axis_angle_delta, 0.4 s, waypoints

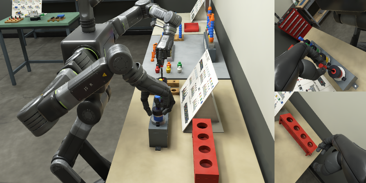R 327 -448 344, 0 -1 -100, 94 34 0, 30, tips 15 24 124, 24 70 126, 6 69 125, -10 41 66, -22 39 60. L 298 154 265, -2 -2 -100, 35 94 -3, 4, tips 14 -35 124, 24 -53 126, 6 -57 125, -10 -43 56, -22 -42 51. Base. Camera 410 -1243 832, -16 87 -46, 99 14 -7

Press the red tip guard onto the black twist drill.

right position: 0.0 0.0 0.0; gripper: 3.0; thumb: 0.0 -0.1 0.0; index: 0.0 0.0 0.0; middle: 0.0 -0.1 0.0; ring: 0.0 0.0 0.0; little: 0.0 0.0 0.0
left position: 0.0 0.0 -1.0; rotation: 0.69 -0.49 0.53 0.1; gripper: 0.0; thumb: 0.3 -1.5 -0.5; index: -0.3 1.0 -0.4; middle: 0.0 0.7 -0.3; ring: 0.0 0.0 0.0; little: 0.1 0.0 0.0
base: 0.0 0.0 0.0
